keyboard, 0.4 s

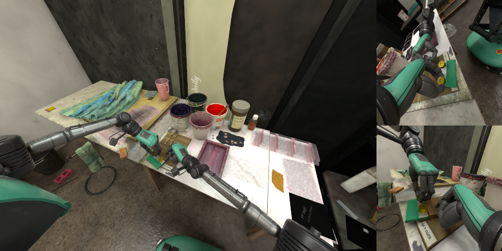R -131 563 386, -67 69 28, -18 -51 84, 0, tips 21 44 80, 17 51 125, 6 44 75, -10 40 66, -22 38 60. L -203 553 389, 2 100 2, -96 1 27, 16, tips 16 -32 123, 24 -64 125, 6 -63 125, -10 -42 57, -21 -41 51. Base. Camera 596, -3 69 73, 100 4 0

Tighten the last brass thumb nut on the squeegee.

L> d1 f1 w2 e47 x15
